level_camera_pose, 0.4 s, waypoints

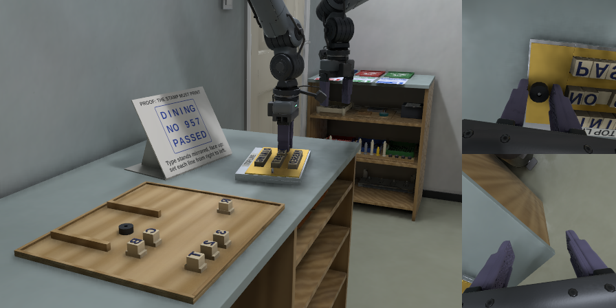R 314 269 1500, 0 100 0, 87 0 49, 74. L 142 348 1280, 0 100 0, -32 0 -95, 32. Base. Camera 382, 0 28 96, 100 1 0
R578567625500600500587500549074 L535587570500600500468500405032 B500500500

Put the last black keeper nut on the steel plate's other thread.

L533579566500600500470500405035
